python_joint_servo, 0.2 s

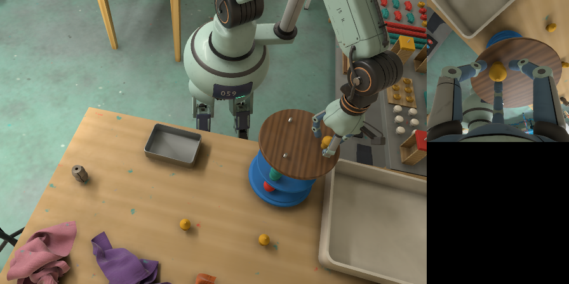R joints -21 17 100 -2 56 109, 443 169 277, 0 1 -100, 4 -100 -1, 45, tips 0 -31 146, 27 15 146, -25 16 146. Torso joints 291. Base. Camera 828 -226 962, -51 12 -85, 13 99 6
arm.servo_j([-0.360, 0.292, 1.749, -0.038, 0.982, 1.910])
arm.gripper.move(0.045)
arm.move_thumb(0.000, -0.031, 0.146)
arm.move_index(0.027, 0.015, 0.146)
arm.move_middle(-0.025, 0.016, 0.146)
torso.move(0.291)
base.move(0.000, 0.000, 0.000)

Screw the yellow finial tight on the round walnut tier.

arm.servo_j([-0.360, 0.290, 1.748, -0.038, 0.984, 1.909])
arm.gripper.move(0.046)
arm.move_thumb(0.000, -0.032, 0.146)
arm.move_index(0.027, 0.016, 0.146)
arm.move_middle(-0.026, 0.016, 0.147)
